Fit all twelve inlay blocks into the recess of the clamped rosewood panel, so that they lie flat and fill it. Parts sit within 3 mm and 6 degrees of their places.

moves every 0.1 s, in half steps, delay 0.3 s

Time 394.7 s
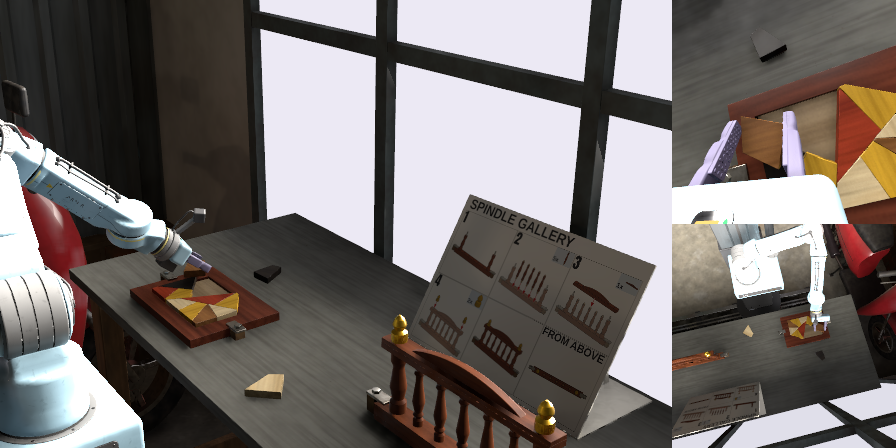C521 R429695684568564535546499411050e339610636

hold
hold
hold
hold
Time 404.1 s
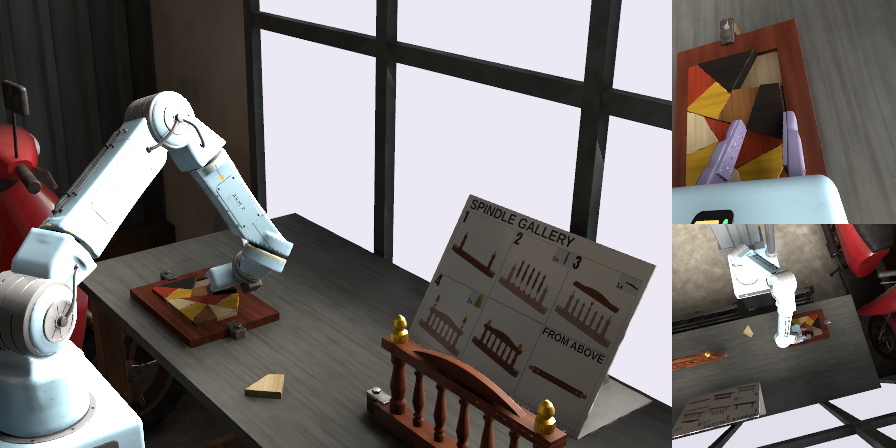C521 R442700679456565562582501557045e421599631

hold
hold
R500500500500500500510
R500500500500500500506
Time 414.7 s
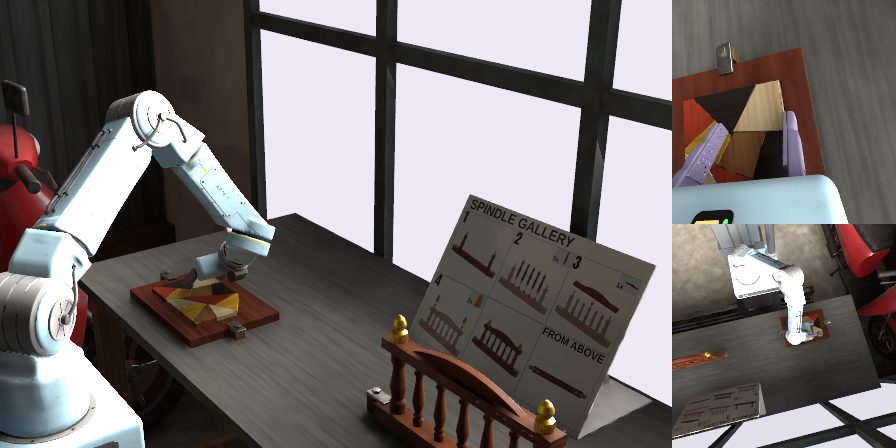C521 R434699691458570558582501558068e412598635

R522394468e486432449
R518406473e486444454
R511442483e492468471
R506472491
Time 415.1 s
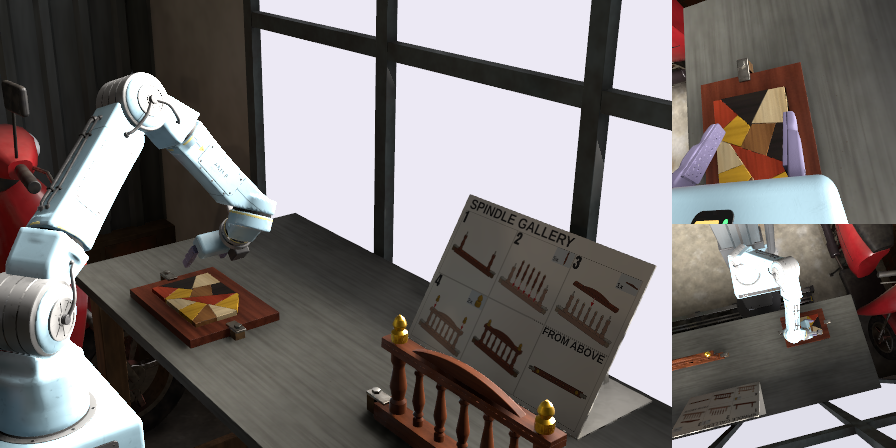C521 R437682687459570559582500557072e409585625

hold
R500498500
hold
hold
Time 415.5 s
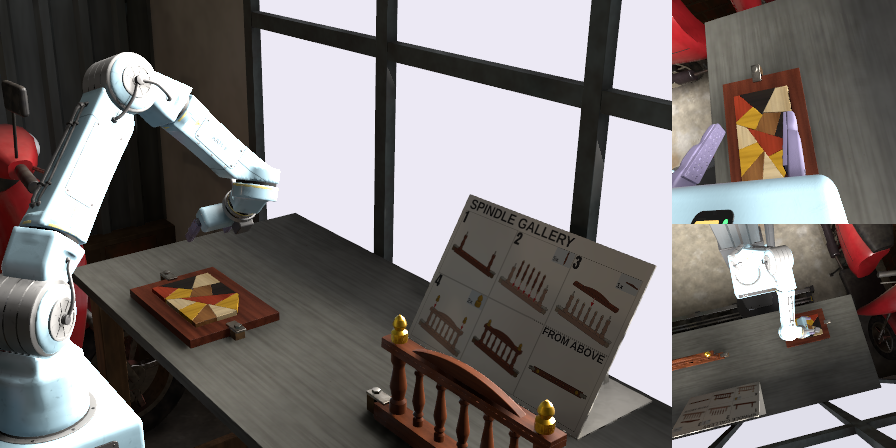C521 R439670683459570558582500558072e408580621

hold
hold
hold
hold
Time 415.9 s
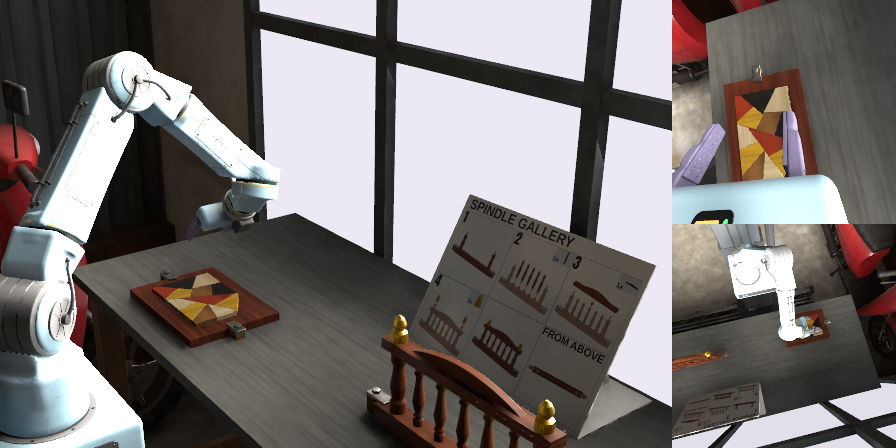C521 R439670683459570558582500558072e408580621

hold
hold
hold
hold
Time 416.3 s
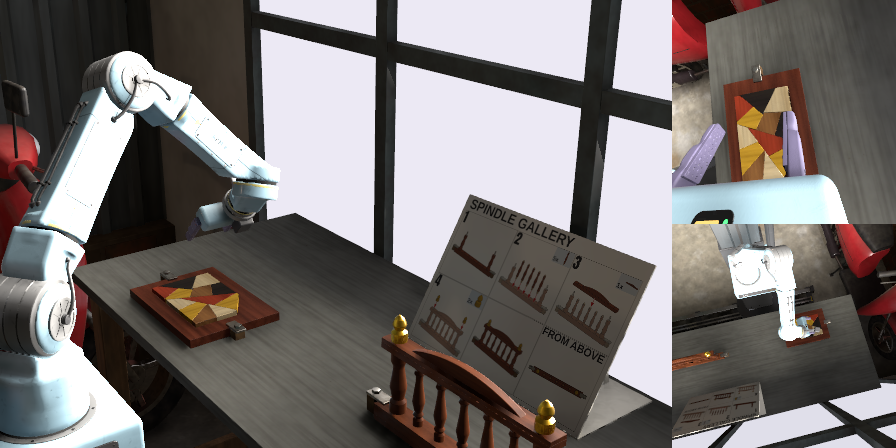C521 R439670683459570558582500558072e408580621

done
